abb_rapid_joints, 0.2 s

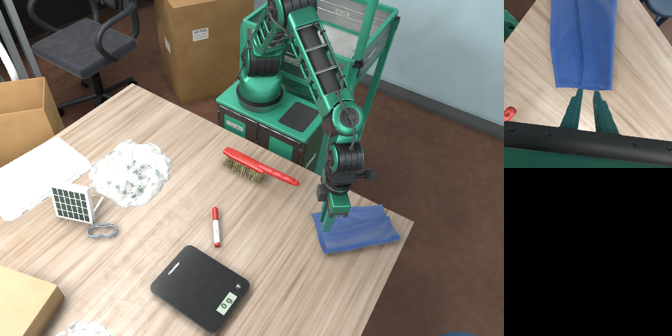R joints -41 35 16 94 16 51 94, 670 423 75, 0 0 -100, 79 61 0, 22. Camera 1374 578 1046, -58 -34 -74, -55 84 5
MoveAbsJ [-40.6,35.0,16.0,93.6,15.6,51.1,94.2], vmax, fine, tool0;
g_MoveTo 21.9;

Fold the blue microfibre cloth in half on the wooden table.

MoveAbsJ [-41.4,36.4,15.9,93.6,15.5,49.8,93.0], vmax, fine, tool0;
